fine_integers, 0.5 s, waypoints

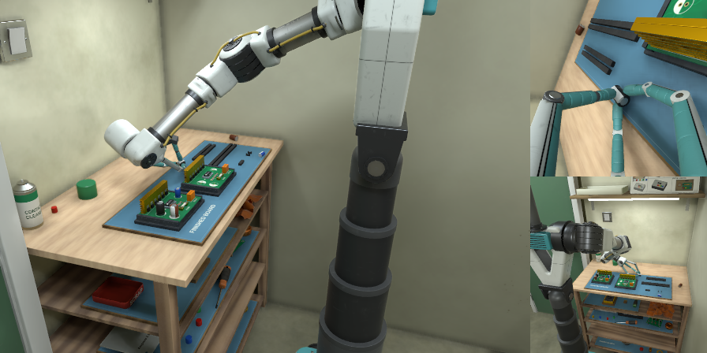R 604 -307 26, -9 -83 -55, 6 55 -83, 14, tips 0 -10 197, 14 6 199, -14 6 198. Base. Camera 17 828 567, 23 -88 -42, -96 -27 3
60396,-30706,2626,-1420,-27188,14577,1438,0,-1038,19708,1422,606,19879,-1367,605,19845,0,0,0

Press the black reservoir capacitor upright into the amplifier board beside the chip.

60385,-30737,5425,-1419,-27186,14547,0,0,-36,19450,-882,-329,18972,829,-322,19040,4,-4,1
